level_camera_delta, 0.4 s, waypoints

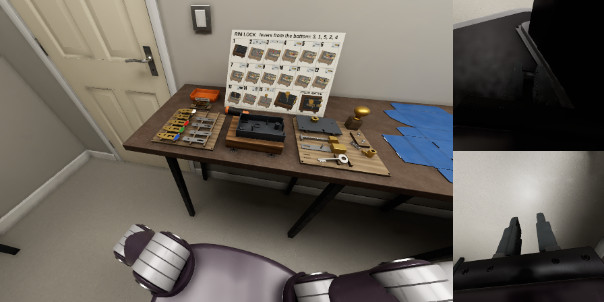R 603 738 34, 1 100 0, -8 0 100, 28. L 24 977 -83, 54 60 -59, -74 0 -67, 20. Base. Camera 1246, 0 70 71, 100 0 0

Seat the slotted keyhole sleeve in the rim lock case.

R500500500 L493485508500499500491 B500500501
